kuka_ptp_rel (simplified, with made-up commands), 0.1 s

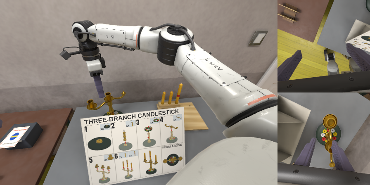R joints 105 20 -102 55 -75 93 136, 599 -179 268, 0 -1 -100, 98 -21 1, 46. L joints 126 33 -105 86 -60 97 -128, 470 171 384, 0 0 -100, 0 -100 0, 128. Torso joints 372. Base. Head -38 37. Camera 139 -53 595, 63 -49 -60, -61 -79 0

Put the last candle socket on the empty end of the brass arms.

R: PTP_REL {A1 0.08, A2 5.21, A3 0.04, A4 5.79, A5 -0.96, A6 -0.58, A7 -7.59}
